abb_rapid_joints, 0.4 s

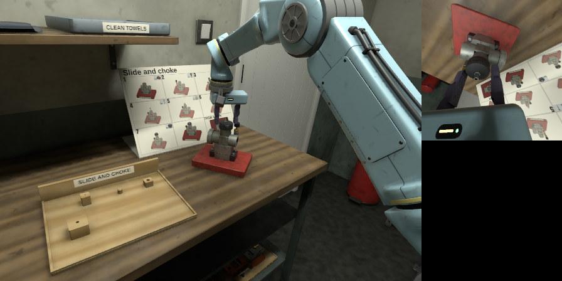R joints 11 44 -5 67 -20 81 -9, 670 -145 153, 1 -1 -100, 49 87 -1, 48. Torso joints 511. Base. Camera 126 350 420, 69 -59 -42, -63 -77 6
MoveAbsJ [10.7,44.1,-4.8,67.3,-19.9,80.5,-9.1], vmax, fine, tool0;
g_MoveTo 47.6;
Set_torso [510.9];
Set_base [0.0,0.0,0.0];

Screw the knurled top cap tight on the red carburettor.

MoveAbsJ [17.8,41.0,7.5,73.7,-27.4,77.0,-54.2], vmax, fine, tool0;
g_MoveTo 48.1;
Set_base [0.0,0.1,0.0];
